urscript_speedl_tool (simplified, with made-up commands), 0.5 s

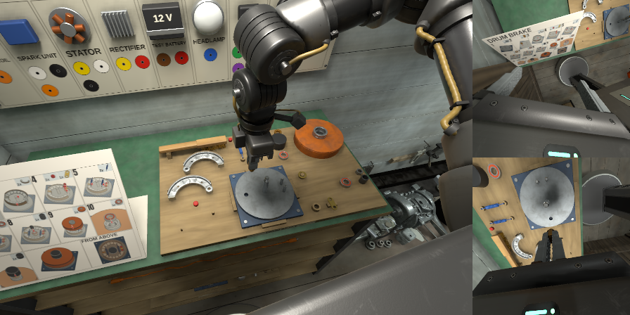R 39 434 344, 0 100 0, 24 0 -97, 6. L -426 134 123, 9 97 20, 96 -4 -26, 110. Base. Head -18 50. Camera 630, 0 77 64, 100 0 0

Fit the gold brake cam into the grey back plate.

right: speedl(in_tool([-0.016, -0.006, 0.159, 0.00, 0.00, 0.01]), a=5)
right: rq_move(255)
left: speedl(in_tool([0.000, 0.000, 0.000, 0.00, 0.00, 0.00]), a=5)
left: rq_move(0)
set_base([0.000, 0.000, 0.000])
set_head([0.00, 0.00])
